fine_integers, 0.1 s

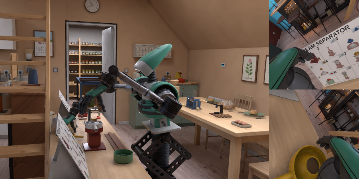R 605 -185 43, 2 0 -100, 77 64 2, 96, tips 15 -23 117, 21 116 118, 4 117 119, -12 118 115, -27 111 98. L 490 392 329, 0 0 -100, -98 -20 0, 96, tips 15 12 123, 21 -106 124, 4 -106 125, -13 -107 122, -28 -104 102. Base. Camera 627 1655 598, -26 -96 -12, -96 26 2
60535,-18544,4296,13218,28334,169,9600,1475,-2281,11716,2110,11635,11778,407,11711,11888,-1223,11752,11524,-2748,11089,9756,48990,39185,32906,24361,-19816,-32,9600,1513,1200,12309,2107,-10566,12423,401,-10620,12530,-1250,-10690,12154,-2810,-10439,10220,0,0,0

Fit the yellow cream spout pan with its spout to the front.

60500,-18465,3257,13206,28294,148,9600,1547,-2359,11690,2113,11638,11775,406,11695,11892,-1222,11713,11579,-2773,11375,9515,48962,39173,32933,24362,-19817,-25,9600,1513,1199,12309,2107,-10566,12423,401,-10620,12530,-1250,-10690,12154,-2810,-10439,10220,7,1,0
